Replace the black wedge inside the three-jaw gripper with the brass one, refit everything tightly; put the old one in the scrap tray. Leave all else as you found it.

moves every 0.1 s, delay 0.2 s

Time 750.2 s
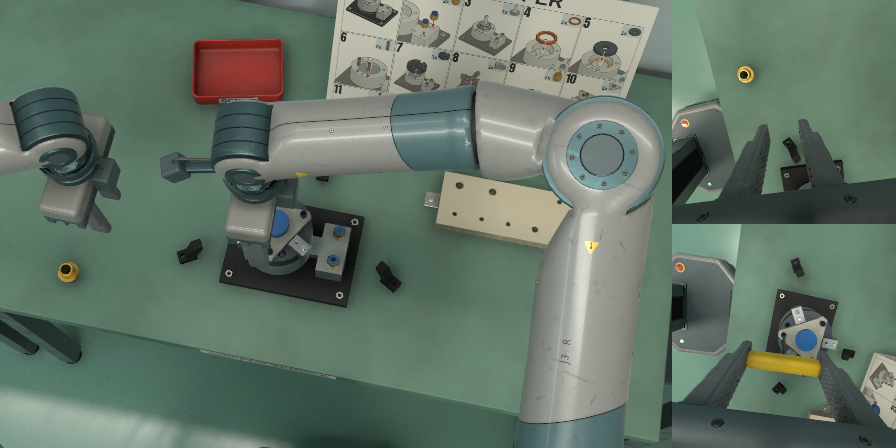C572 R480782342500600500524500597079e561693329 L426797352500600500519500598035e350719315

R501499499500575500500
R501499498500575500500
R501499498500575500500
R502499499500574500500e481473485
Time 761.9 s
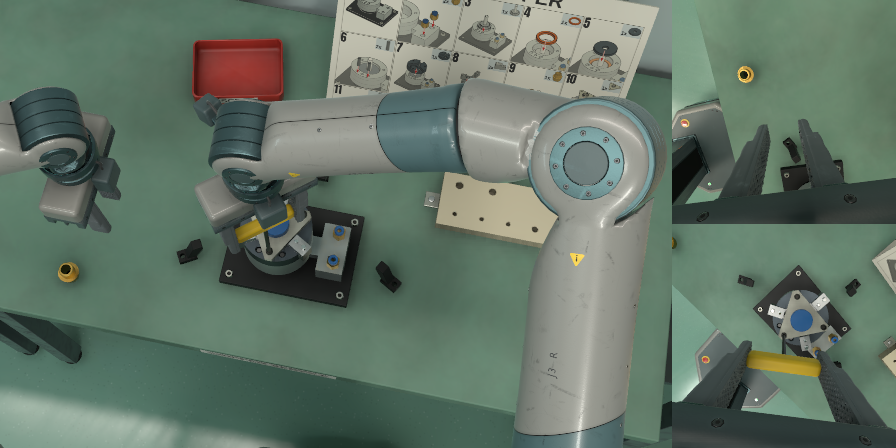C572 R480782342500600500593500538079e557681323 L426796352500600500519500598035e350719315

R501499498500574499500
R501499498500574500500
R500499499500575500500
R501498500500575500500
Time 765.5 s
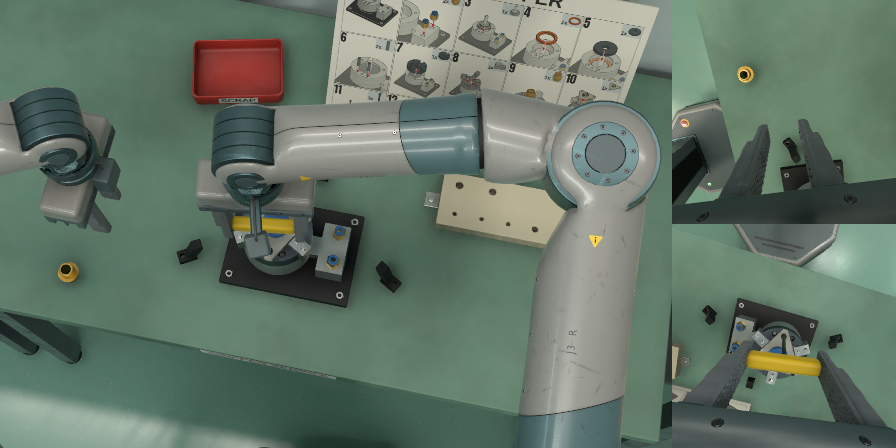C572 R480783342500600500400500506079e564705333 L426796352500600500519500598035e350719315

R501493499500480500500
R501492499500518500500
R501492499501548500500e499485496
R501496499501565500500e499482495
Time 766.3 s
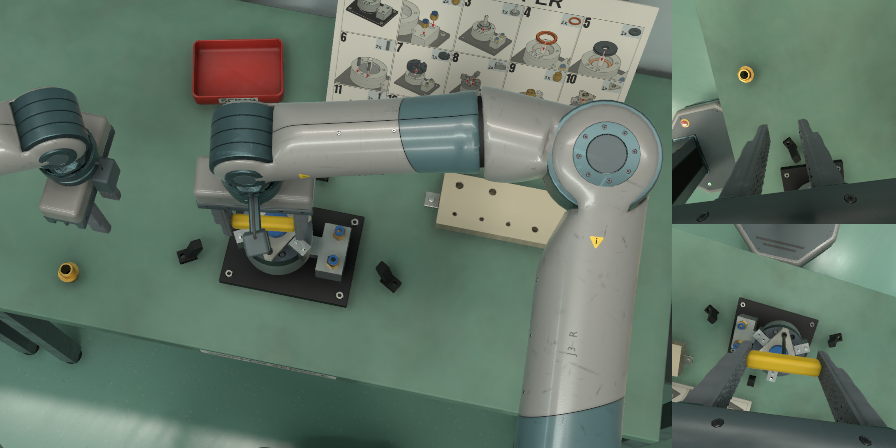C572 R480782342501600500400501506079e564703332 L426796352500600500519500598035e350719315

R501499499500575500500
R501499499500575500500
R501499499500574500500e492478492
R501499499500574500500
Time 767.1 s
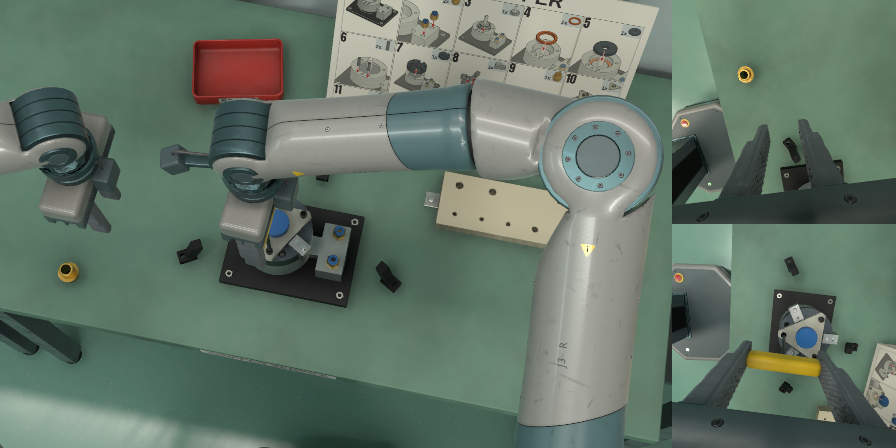C572 R480782342500600499533500594079e560689327 L426796352500600500519500598035e350719315

R501499499501575500500
R501499499500575500500e483473485
R501498499500575500500
R501498498500574500500
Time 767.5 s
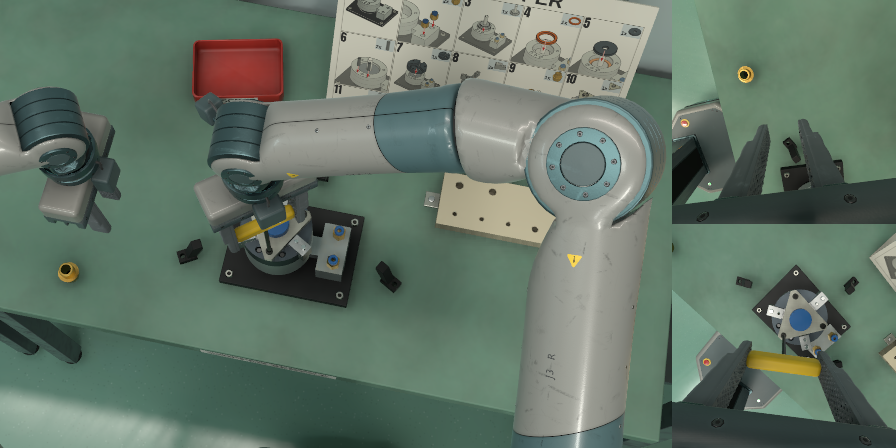C572 R480782342500600500594500535079e556680323 L426796352500600500519500598035e350719315

R501498498500574500500
R501499498500574500500
R501499499500575500500
R501499499500575500500
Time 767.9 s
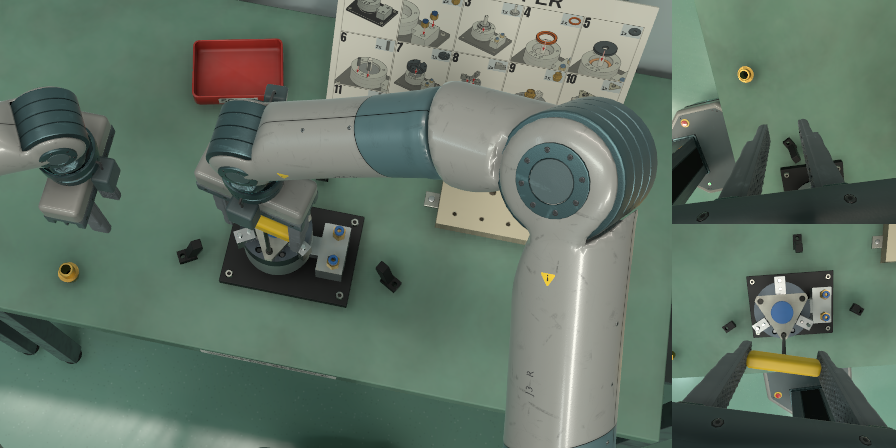C572 R480782342500600500592500461079e549670317 L426796352500600500519500598035e350719315

R501499499500574500500
R501501499500557500500
R501506499500533500500
R502507499500513500500
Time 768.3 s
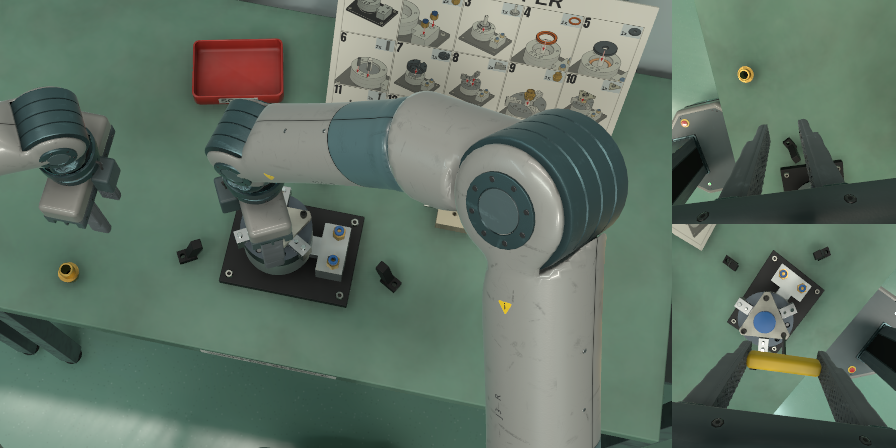C572 R480782341500600500519500402079e540662309 L426796352500600500519500598035e350719315

hold
hold
hold
R501501499501475499500
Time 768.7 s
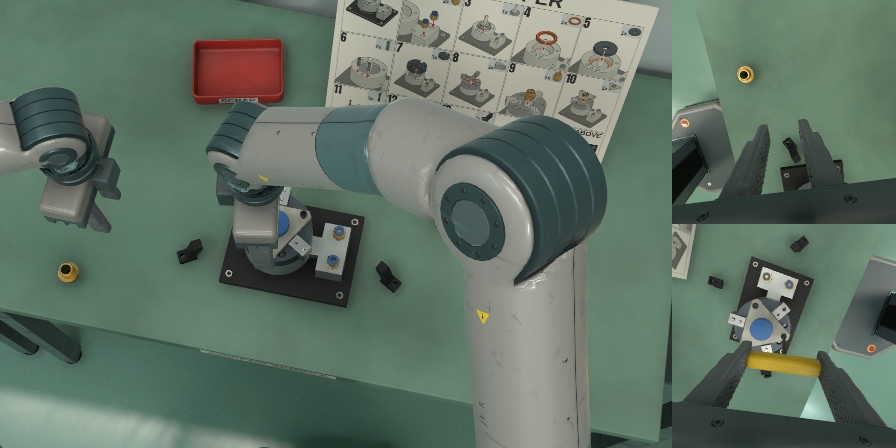C572 R480783342499600500499500400079e535660307 L426796352500600500519500598035e350719315

R500500498501450499500
R501500499500430500500
R502500499499424500500
R502500499499423501500
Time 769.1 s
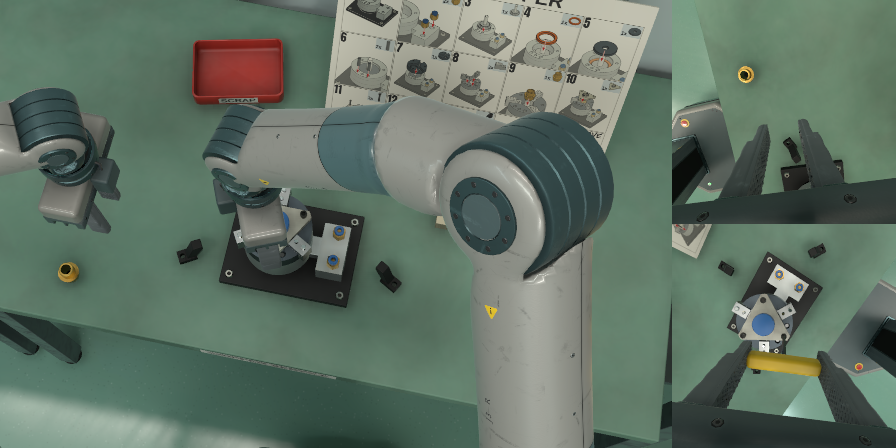C572 R480783341501600501531501405079e537661308 L426796352500600500519500598035e350719315

R502500499499423501500
R501500499500423500500
R501500499499423500500e523533522
R501500499499422500500
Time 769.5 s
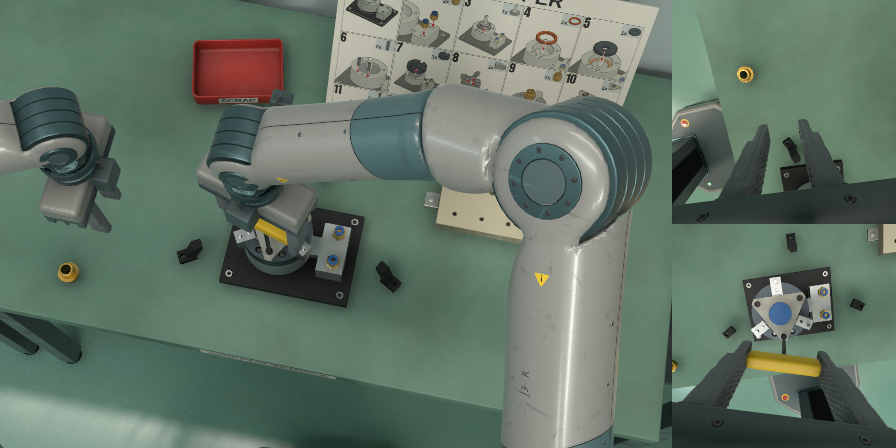C572 R480783342500600500593500464079e548670317 L426796352500600500519500598035e350719315

R502500499499422500500
R502500499500423500500
R502500499499423500500e515532516
R502500499499423500500
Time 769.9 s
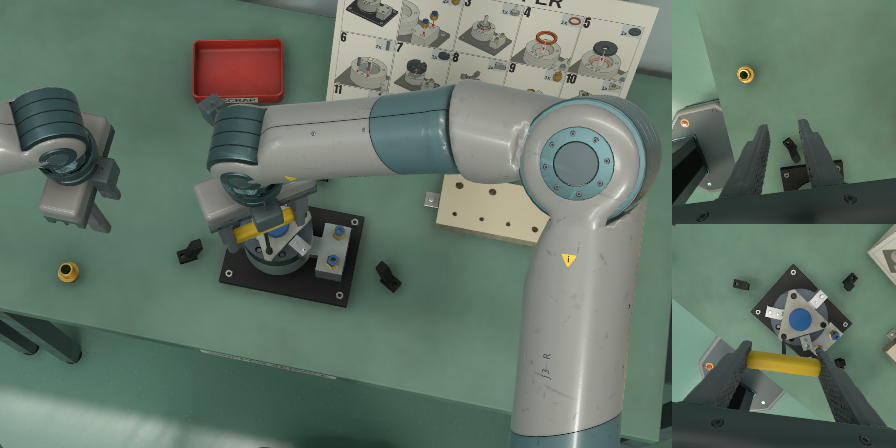C572 R480783342501600500592499540079e555680323 L426796352500600500519500598035e350719315

R501500499499423500500
R501500499500423500500e509529512
R501500499500423500500
R501500499500423500500e506525509
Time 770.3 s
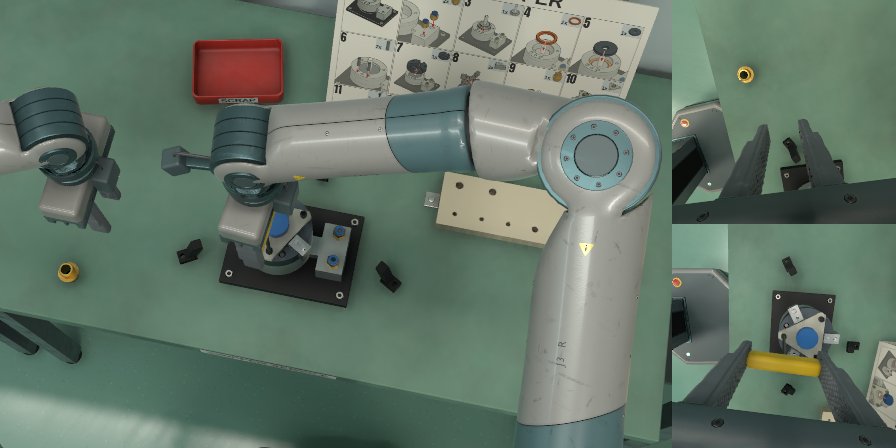C572 R480783342500600500515500599079e560690328 L426796352500600500519500598035e350719315

R501500499500424500500
R501500499500425500500
R501500499500426500500e503522507
R501500499500426500500
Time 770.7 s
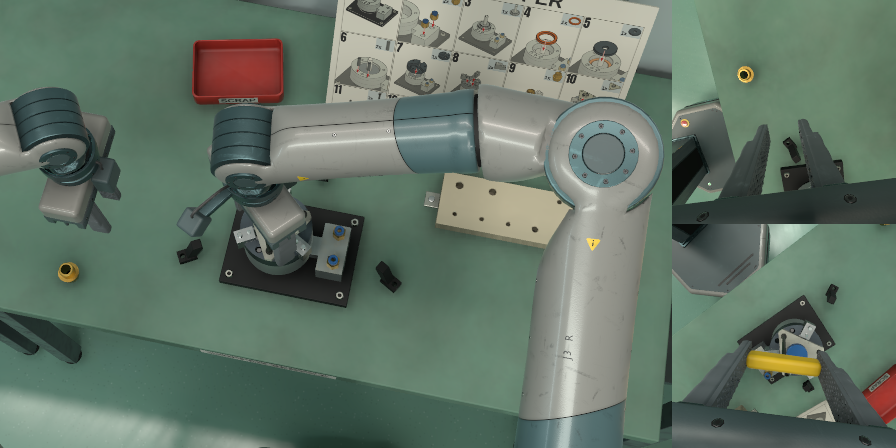C572 R480783342500600500441500581079e562697331 L426797352500600500519500598035e350719315

R501500499500427500500
R501500499500427500500e501520506
R501500499500428500500
R501497499500449500500
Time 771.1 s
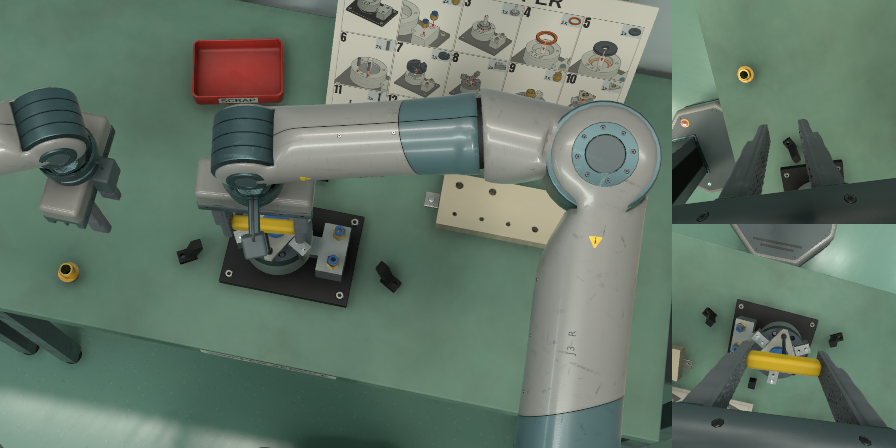C572 R480783341500600500400500498079e564704333 L426796352500600500519500598035e350719315

R501493499500480500500
R501492499500518500500
R501493499500547500500e499485496
R501497499500565500500e498482495
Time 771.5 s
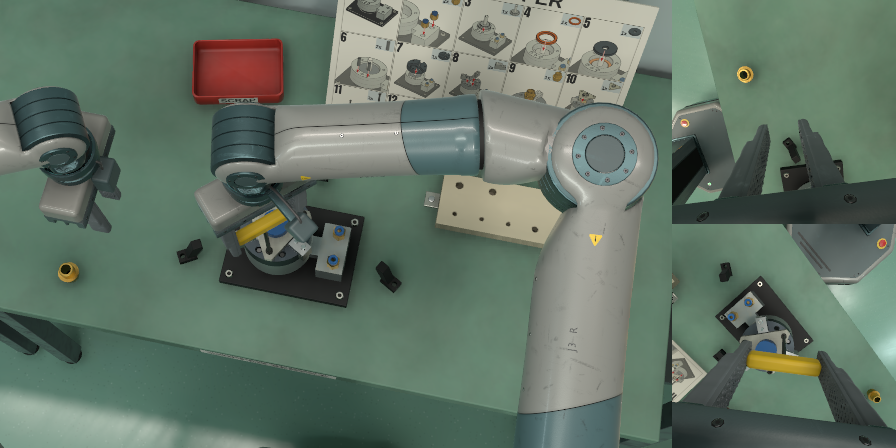C572 R480782342500600500414500449079e564708334 L426797352500600500519500598035e350719315

R501498499500572500500
R501498500500574501500
R501498499500575501500
R501499499500575500500e496479493
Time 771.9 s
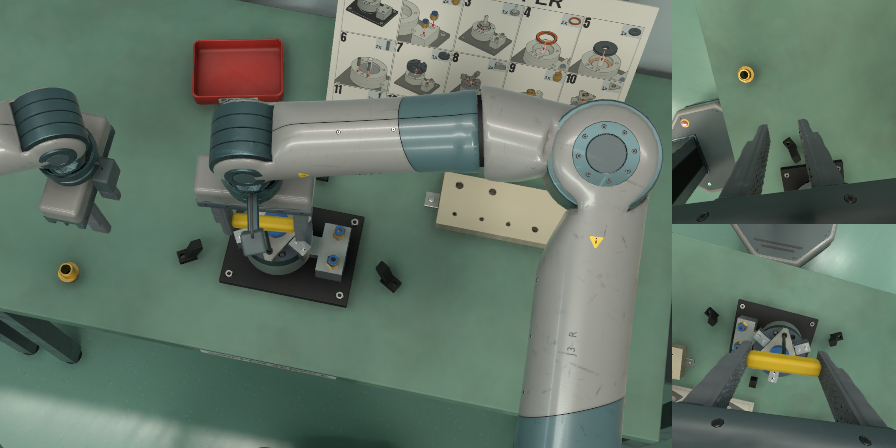C572 R480781342500600500402501519079e564703332 L426796352500600500519500598035e350719315

R501499499500575500500
R501499499500574500500
R501499499500574500500
R501499499500575500500e491478491
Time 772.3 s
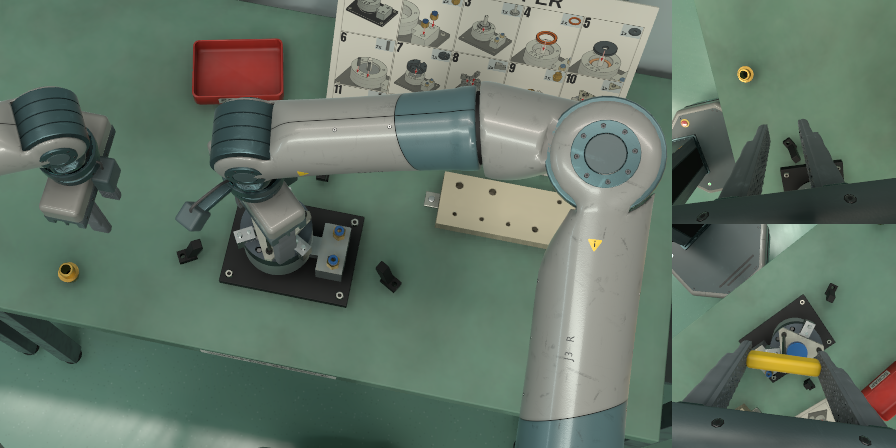C572 R480781342500600500452500588079e562696330 L426796352500600500519500598035e350719315

R501499499500575500500
R501498499501575500500
R501498499501574500500
R502499498500575500500e485473487
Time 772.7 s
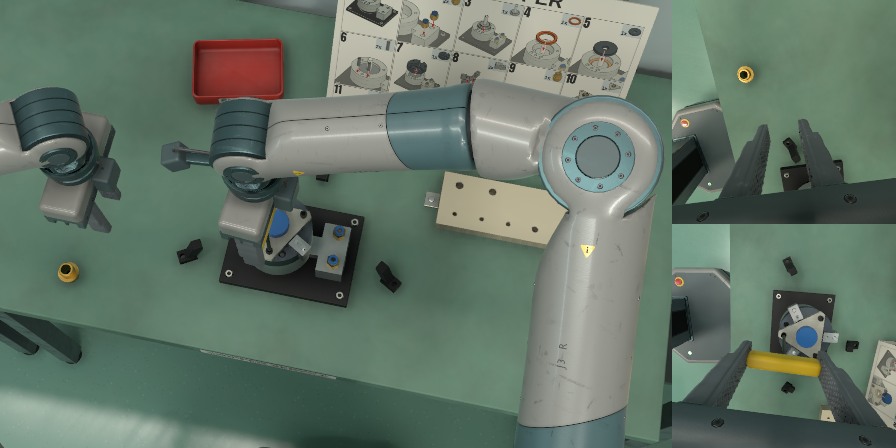C572 R480782342500600499536501593079e560688327 L426797352500600500519500598035e350719315

R502499498500575500500
R502499499500575500500
R501499499500574500500
R501499499500574500500
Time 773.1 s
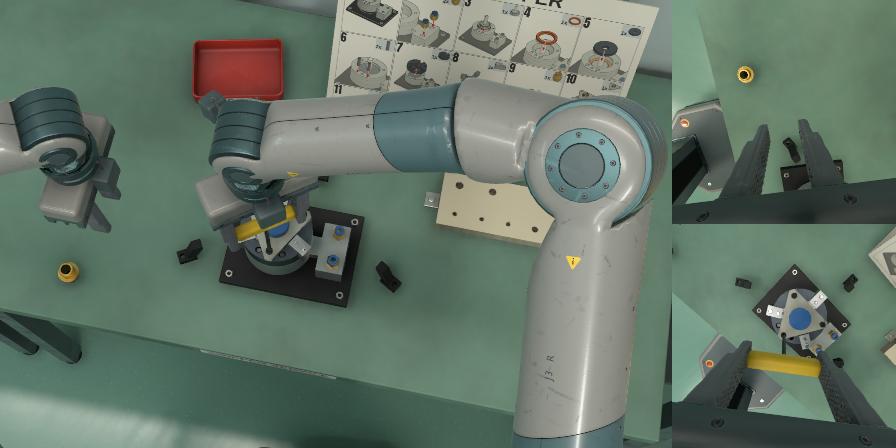C572 R480781342500600500591500542079e556679322 L426796352500600500519500598035e350718315

R501498499500575500500
R501498498500575500500e469473477
R501498498500575500500
R501499498500574500500
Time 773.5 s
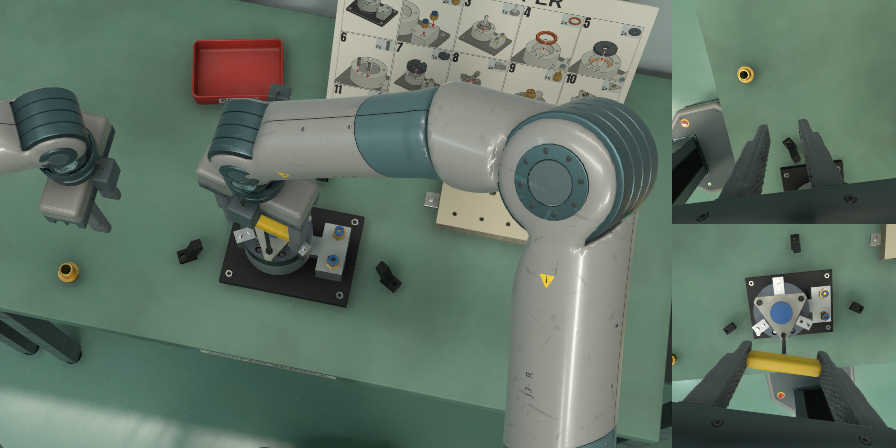C572 R480781342500600500586500448079e549669316 L426797352500600500519500598035e350718315

R501499499500574499500
R501502500500557499500
R501505500500534500500
R501507499
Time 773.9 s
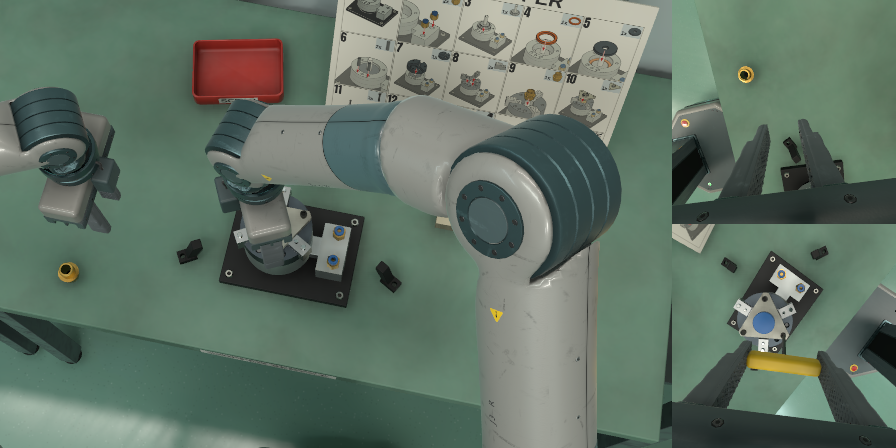C572 R480782341500600500516500401079e538660307 L426796352500600500519500598035e350719315

hold
hold
hold
hold
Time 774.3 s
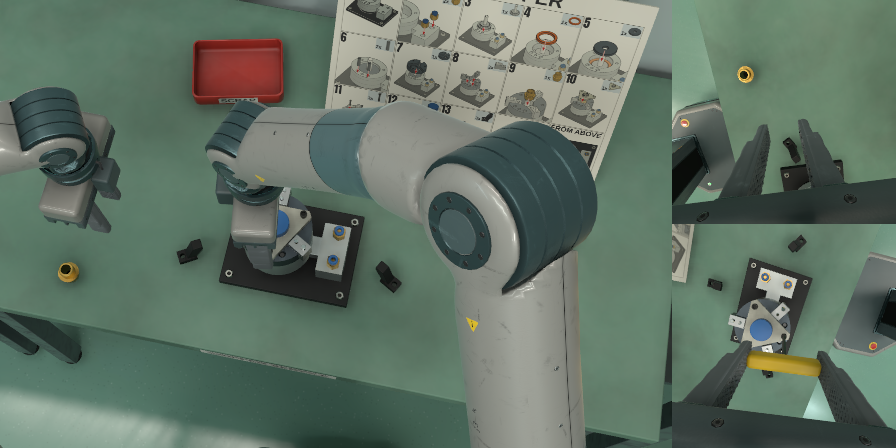C572 R480783342499600500496500400079e533659305 L426796352500600500519500598035e350719315

R501500499500475499500
R501500499500450499500
R501500499500430500500
R501500499500425501500
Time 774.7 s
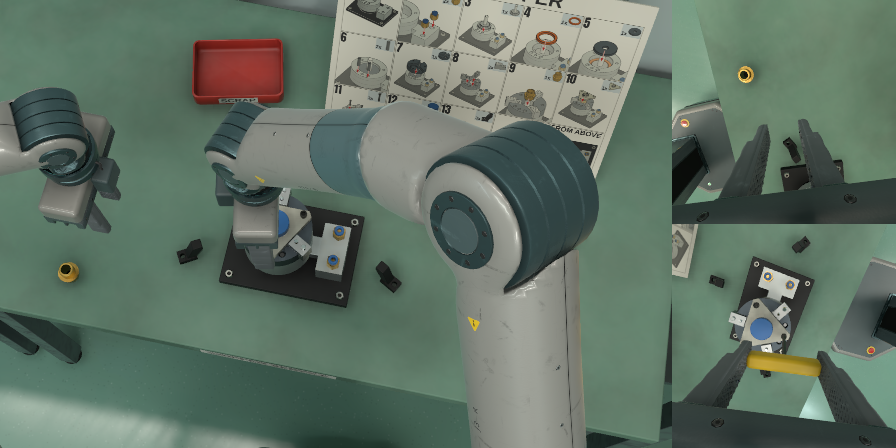C572 R480783342500600500501500400079e533659305 L426796352500600500519500598035e350719315

R502500499500423501500
R501500498500423501500
R501500499500423500500
R501500499499423500500
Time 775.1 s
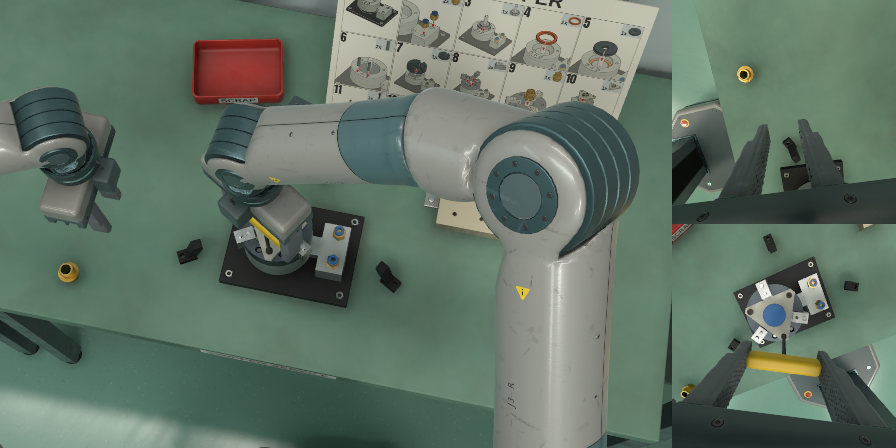C572 R480783342500600501581500442079e544666313 L426796352500600500519500598035e350719315

R501500499499423500500
R502500499499423500500
R502500499499424500500e518532518
R502500499499424500500
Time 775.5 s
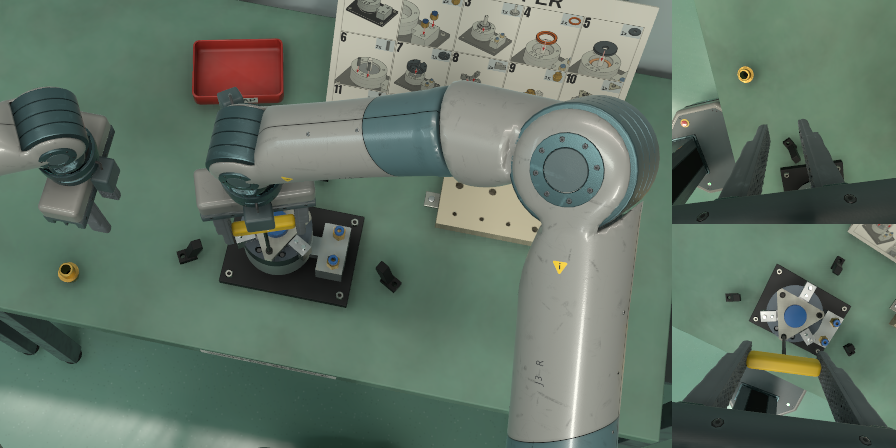C572 R480783342501600501596499526079e553676321 L426797352500600500519500598035e350719315

R502500499499424500500
R501500499500423500500e511530514
R501500499500423500500
R501500499500424500500
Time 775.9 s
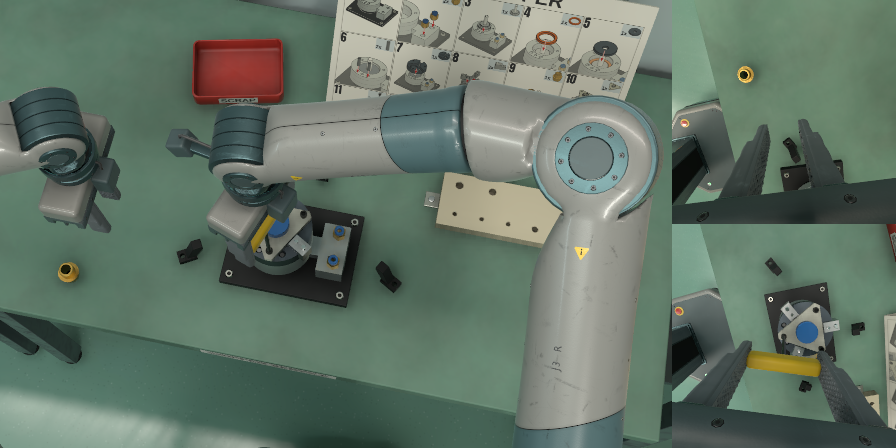C572 R480783342500600500541500591079e559686326 L426796352500600500519500598035e350719315

R501500499500424500500e507526510
R501500499500424500500
R501500499500424500500
R501500499500424500500e502524508
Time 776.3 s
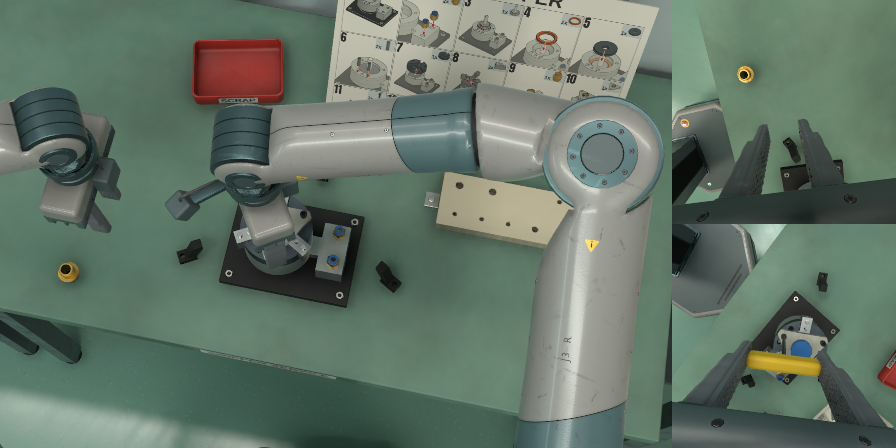C572 R480783342500600500454500589079e562695330 L426796352500600500519500598035e350719315

R501500499500425500500
R501500499500429500500
R501498499500448500500
R501494499e500503501
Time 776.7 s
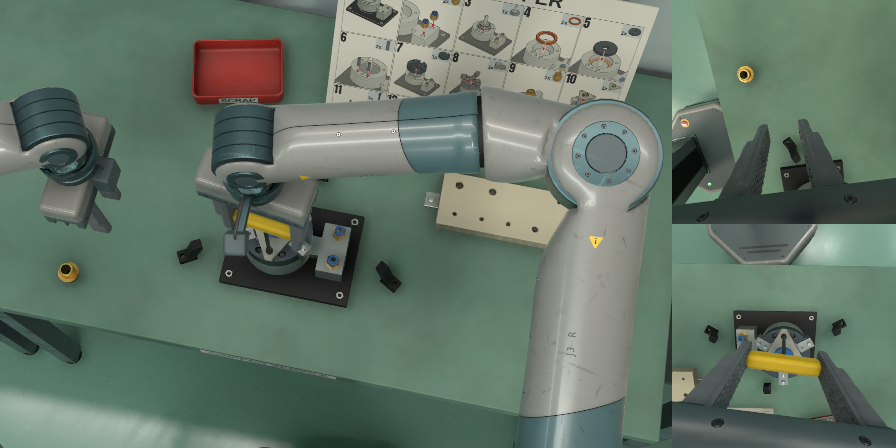C572 R480783342500600500402500521079e564702332 L426796352500600500519500598035e350719315

R502488499500491500500
R504481499501501500500
R513479502501512500500
R525479505500523500500
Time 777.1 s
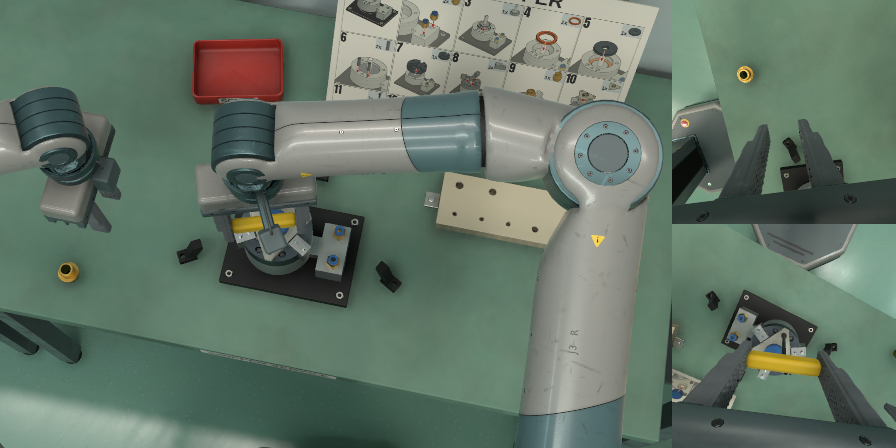C572 R480782342500600500401500487079e564704333 L426797352500600500519500598035e350719315

R537486508499534500500
R545492510499540500500
R549497511500544500500e540490485
R550498511500545500500
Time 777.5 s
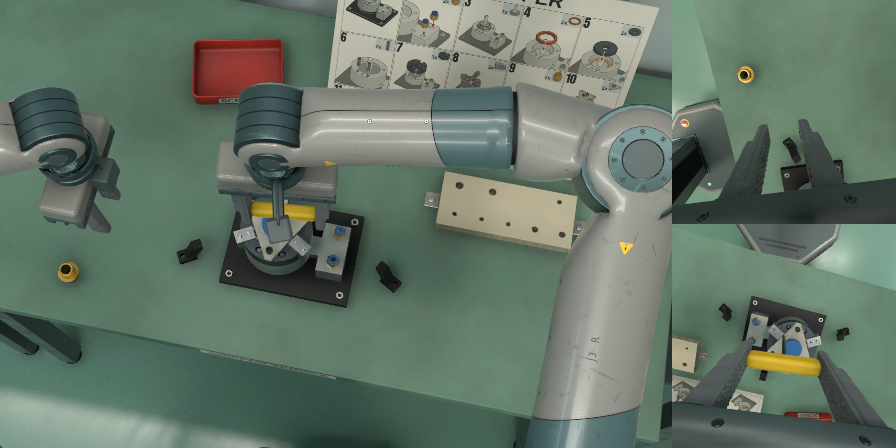C572 R488775344500600500401500514079e570700330 L426796352500600500519500598035e350719315

R549498511500546500500
R549498511500546500500
R550499511500546499500
R550499511500546499500e534494481
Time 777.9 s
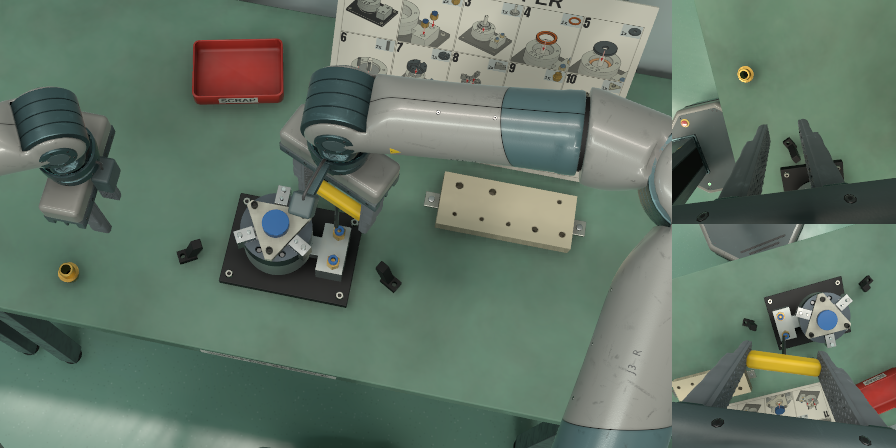C572 R505775348499600500422500562079e584697325 L426796352500600500519500598035e350719315

R550499511500546499500e533494480
R550499511500546500500e531495480
R550499511500546500500
R550499511500545500500
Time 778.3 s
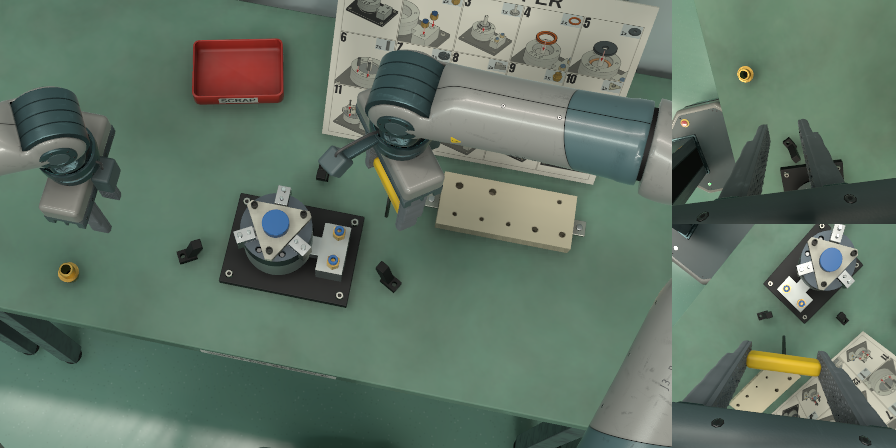C572 R521775352500600500465500594079e597695318 L426796352500600500519500598035e350719315

R550499511500545499500
R550499511501545499500
R550499511501546499500e523497480
R550499511501546500500e522498480
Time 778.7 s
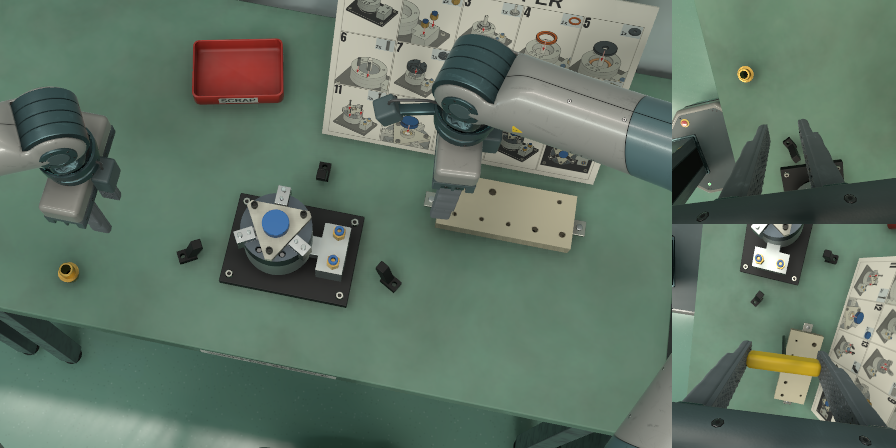C572 R538775357500600499518501598079e607694311 L426796352500600500519500598035e350719314

R549498511500546500500e519498482
R549498512500546500500e518500483
R549499511500546499500
R550499512500546499500
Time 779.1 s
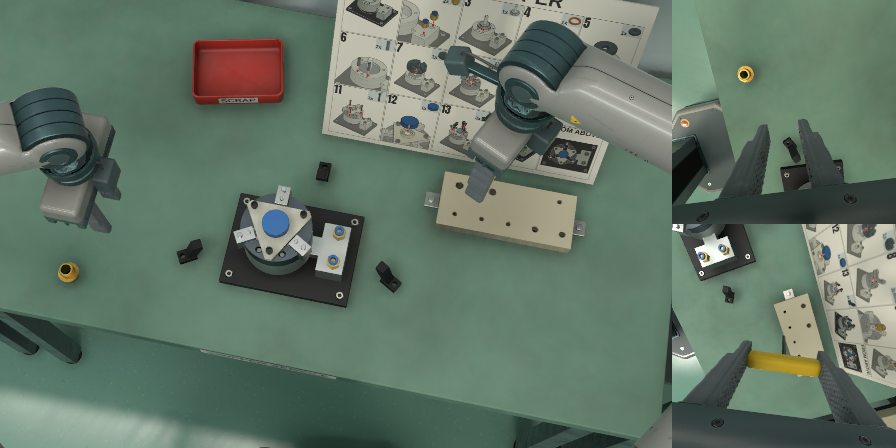C572 R552775360500600500561500579079e616693304 L426796352500600500519500598035e350719314

R550499511500545499500
R549500511500545500500
R545507510501541500500e511504491
R539517509501537499500
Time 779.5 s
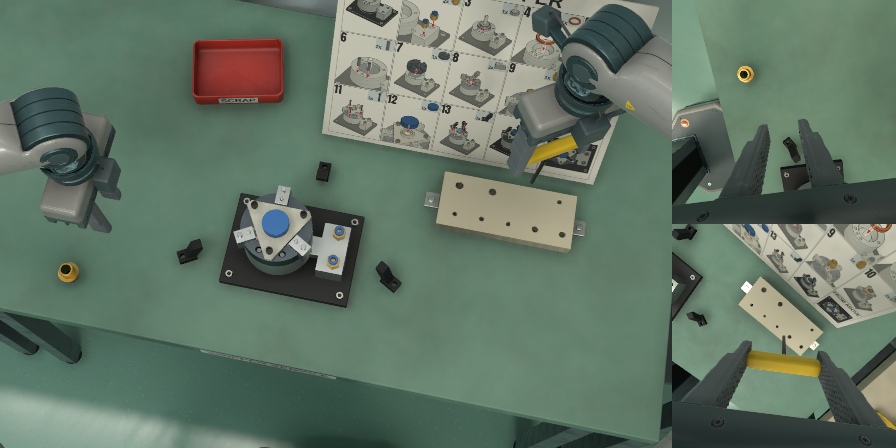C572 R571775365500600499595500531079e621694299 L426796352500600500519500598035e350719315

R531535506500528499500
R522550504500521499500
R513559502500513500500e509539509
R508559502
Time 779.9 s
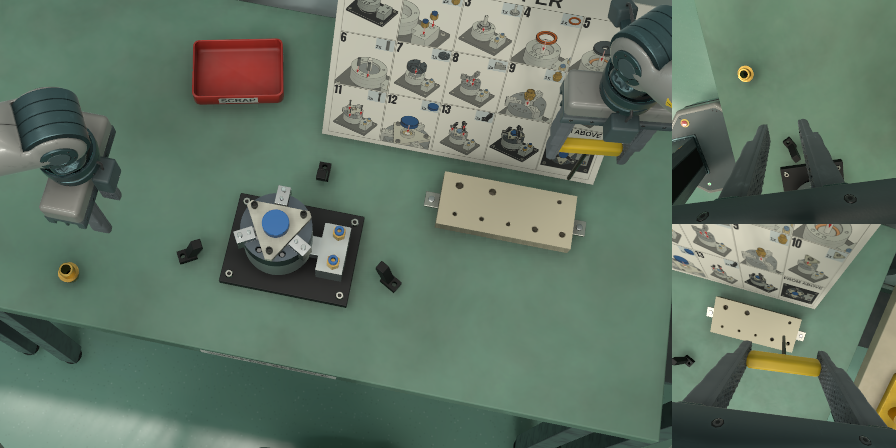C572 R583780368500600500600500493079e625696296 L426796352500600500519500598035e350719315

R503548500501503500500
R501534499
R499518499
R499508498
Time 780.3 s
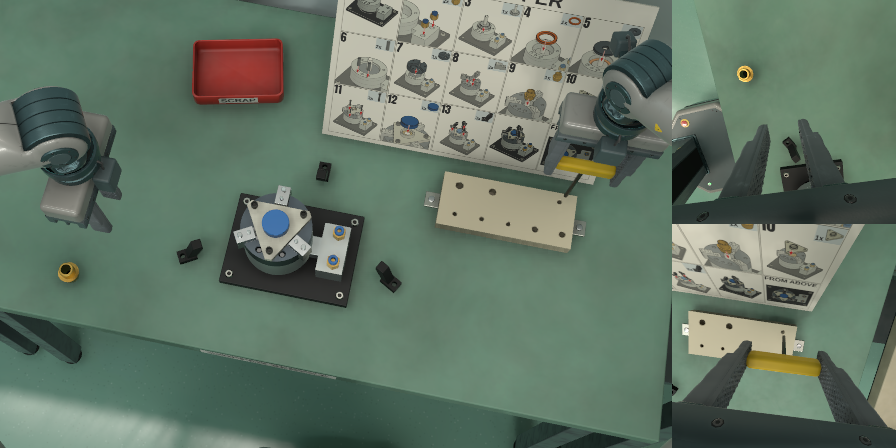C572 R587801369500600499598500481079e628708298 L426796352500600500519500598035e350719315

hold
hold
hold
hold
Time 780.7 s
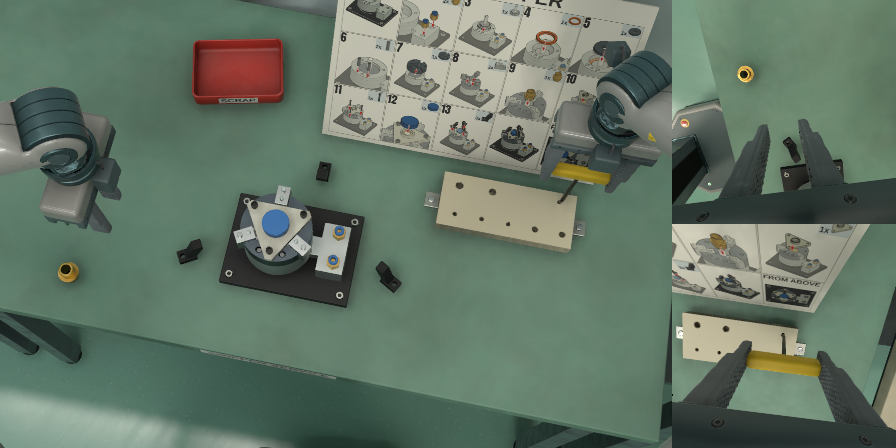C572 R586805369500600500598500481079e628710299 L426796352500600500519500598035e350719315

hold
hold
R499498499
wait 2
R499500499
R499502500
R499505500
R499506500
R500507499
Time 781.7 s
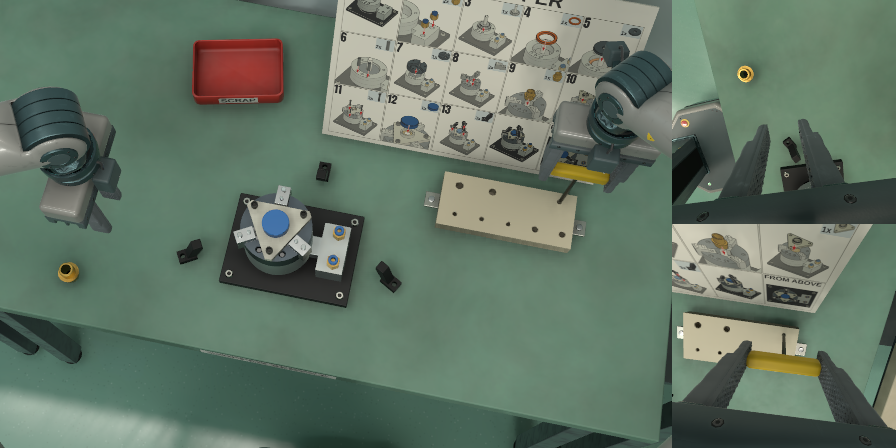C572 R586805369500600500598500481079e628710299 L426796352500600500519500598035e350719315

R500506499
R500507499
R500507499
R500507499
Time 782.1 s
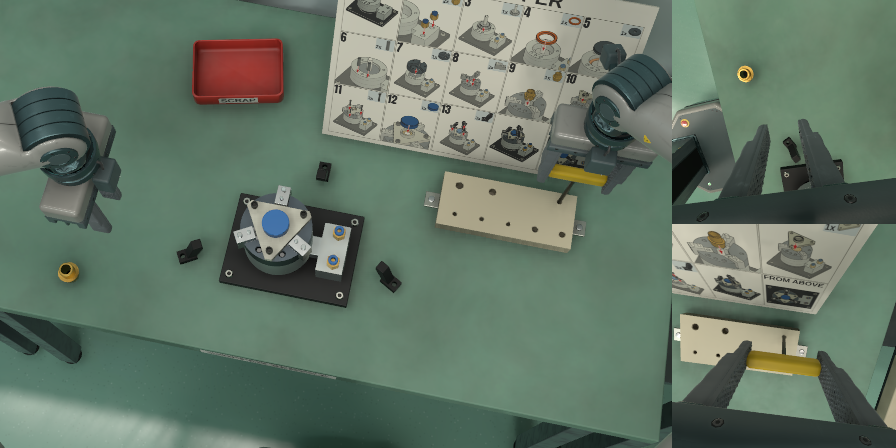C572 R586807369500600500598500481079e628712300 L426796352500600500519500598035e350719315

R500505499
R500503499
hold
hold
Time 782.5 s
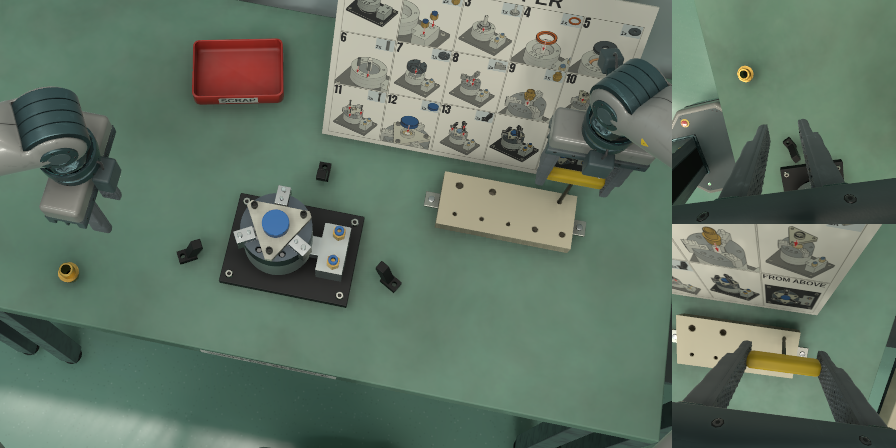C572 R586810369500600500598500481079e628713301 L426796352500600500519500598035e350719315

hold
R500499499500500500524
hold
hold
hold
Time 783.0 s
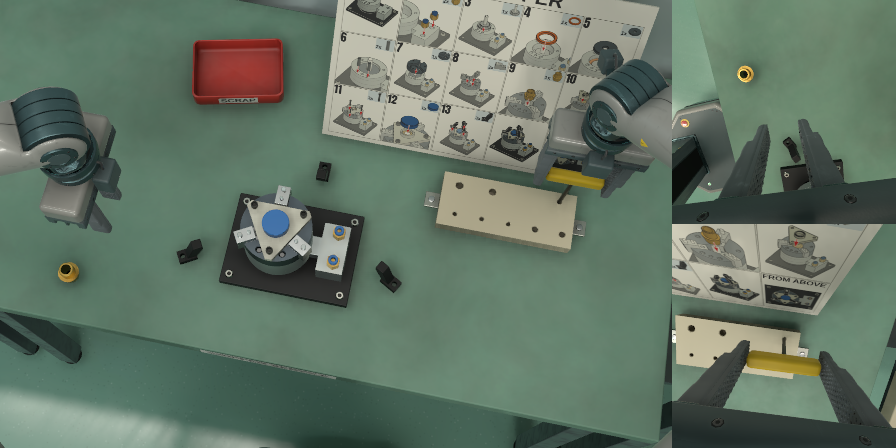C572 R586810369500600500598500481084e628713301 L426796352500600500519500598035e350719315

R500497499
R500490499
R499480499
R498467499
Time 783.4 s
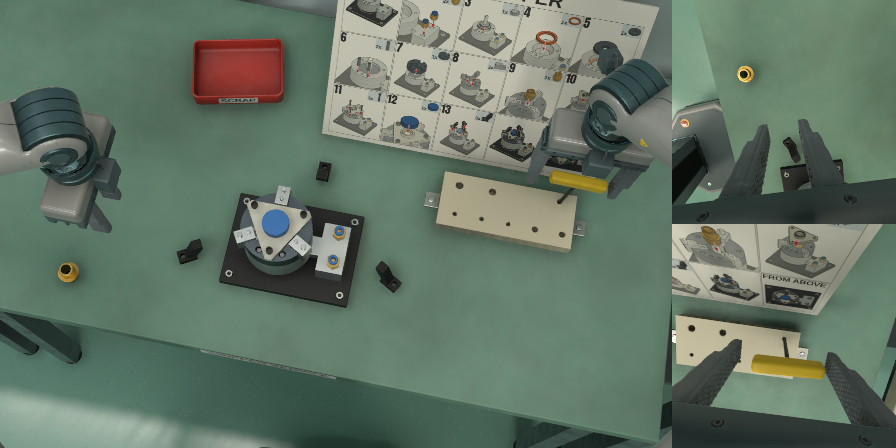C572 R586810369500600500598500481103e628713301 L426796352500600500519500598035e350719315

R494460497e497480496
R481463495e492479501
R465472492500500500500e486481508
R447484490e478486518
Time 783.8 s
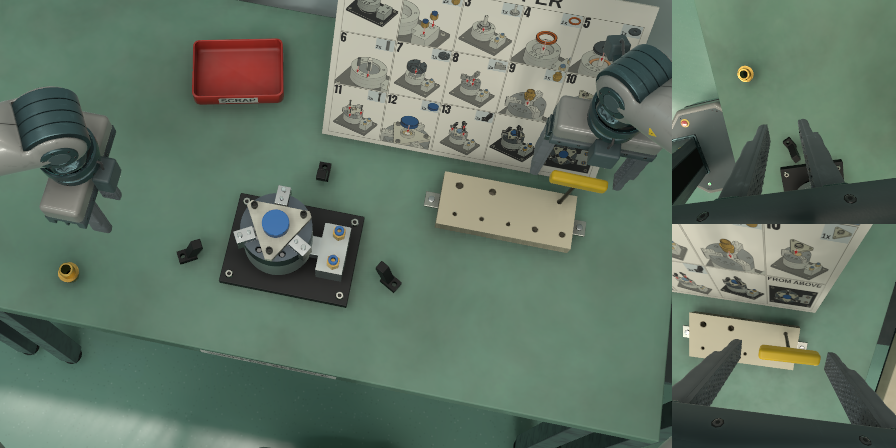C572 R585800369500600500598500481103e628709299 L426796352500600500519500598035e350719315

R436492489e473488523
R430497488e468489527
R428498487e464488528
R428499486
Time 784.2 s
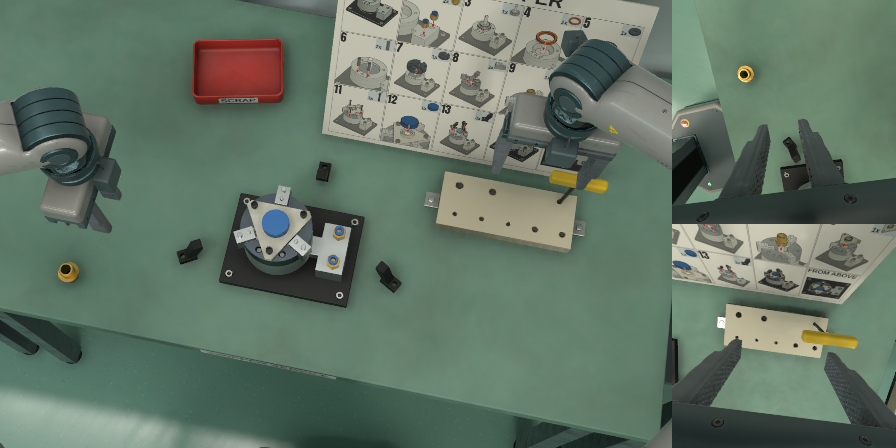C572 R568794366500600500598500481103e622703303 L426796352500600500519500598035e350719315

R428499486
R429500486
R429500487
R429499487e449494527
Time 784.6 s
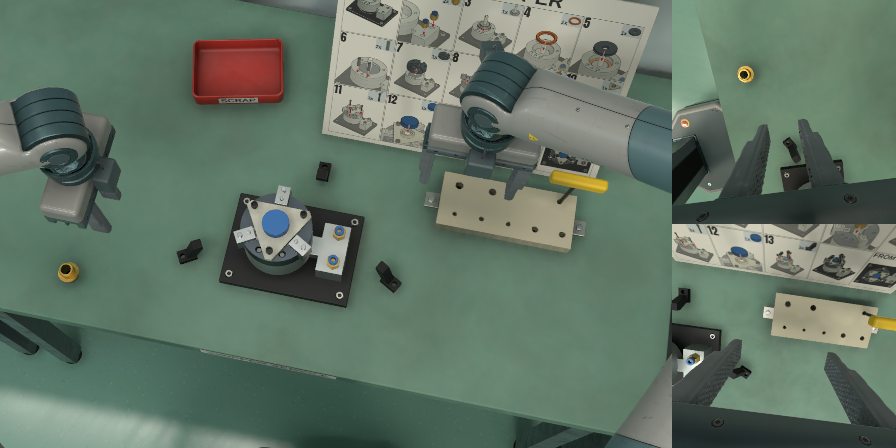C572 R543794362501600500598499481103e609699312 L426796352500600500519500598035e350719315

R428499487e446494526
R428499486e443495524
R429499486e442497522
R429499487
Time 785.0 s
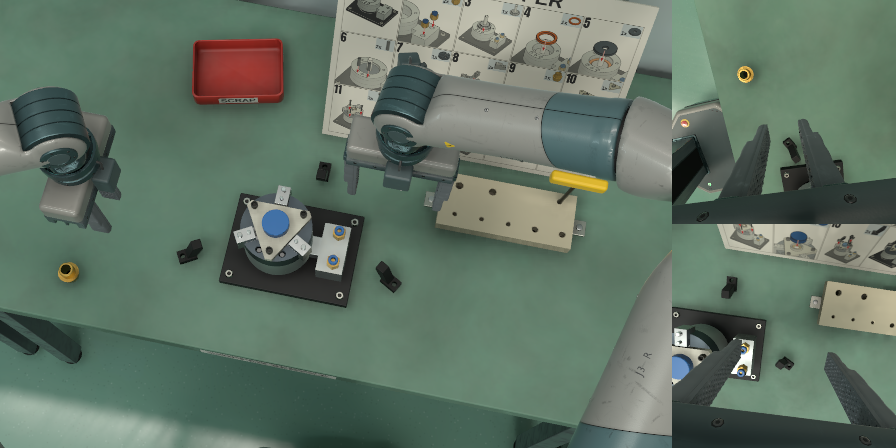C572 R519794358501600500598499481103e592696321 L426796352500600500519500598035e350719315

R430500487
R435505488
R444511489
R461517492
